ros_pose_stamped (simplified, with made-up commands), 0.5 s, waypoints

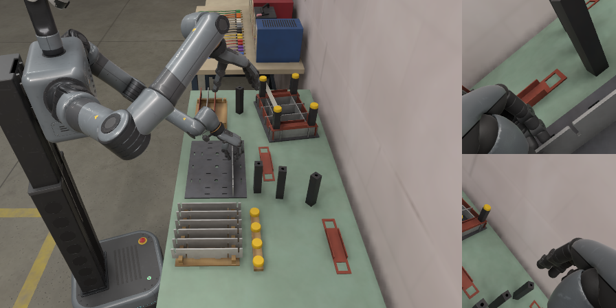R 551 -253 516, 0 0 -100, 100 0 0, 96, tips 17 -13 122, 29 106 123, 6 107 125, -18 107 121. L 608 -66 58, 0 -3 -100, -94 34 -1, 10, tips 17 -33 123, 25 -60 125, 6 -60 124, -14 -59 121. Base. Camera 239 -1153 1044, 24 73 -64, 95 -32 -1
right_pose: {position: {x: 0.5510, y: -0.2534, z: 0.5156}, orientation: {x: -0.707, y: -0.707, z: 0.000, w: 0.000}}
right_gripper: {position: 0.0960}
right_thumb: {thumb_x: 0.0169, thumb_y: -0.0127, thumb_z: 0.1219}
right_index: {index_x: 0.0291, index_y: 0.1060, index_z: 0.1235}
right_middle: {middle_x: 0.0056, middle_y: 0.1070, middle_z: 0.1246}
right_ring: {ring_x: -0.0180, ring_y: 0.1068, ring_z: 0.1211}
left_pose: {position: {x: 0.6077, y: -0.0655, z: 0.0575}, orientation: {x: 0.575, y: -0.818, z: 0.011, w: 0.008}}
left_gripper: {position: 0.0098}
left_thumb: {thumb_x: 0.0168, thumb_y: -0.0333, thumb_z: 0.1235}
left_index: {index_x: 0.0246, index_y: -0.0597, index_z: 0.1249}
left_middle: {middle_x: 0.0056, middle_y: -0.0597, middle_z: 0.1237}
left_ring: {ring_x: -0.0137, ring_y: -0.0593, ring_z: 0.1209}
base: {forward: 0.0000, left: 0.0000, turn_left: 0.000}

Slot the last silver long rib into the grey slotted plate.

right_pose: {position: {x: 0.5507, y: -0.2530, z: 0.5159}, orientation: {x: -0.707, y: -0.707, z: 0.000, w: 0.000}}
left_pose: {position: {x: 0.6089, y: -0.0150, z: 0.0972}, orientation: {x: 0.575, y: -0.818, z: 0.011, w: 0.008}}
left_gripper: {position: 0.0302}
left_thumb: {thumb_x: 0.0168, thumb_y: -0.0236, thumb_z: 0.1238}
left_index: {index_x: 0.0254, index_y: -0.0697, index_z: 0.1249}
left_middle: {middle_x: 0.0056, middle_y: -0.0704, middle_z: 0.1247}
left_ring: {ring_x: -0.0145, ring_y: -0.0699, ring_z: 0.1209}
